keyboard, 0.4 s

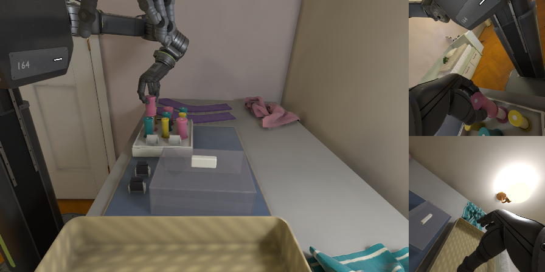R -91 9 286, 0 100 0, 99 0 -13, 81, tips 13 -10 103, 18 89 104, 3 90 105, -11 90 102, -24 88 86. L -164 217 705, -2 100 -3, 60 4 80, 25, tips 12 -20 104, 20 -58 105, 5 -56 105, -9 -35 48, -18 -35 43. Base. Camera 1143, 2 43 90, 100 -5 0

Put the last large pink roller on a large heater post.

L> f27 s1 x15
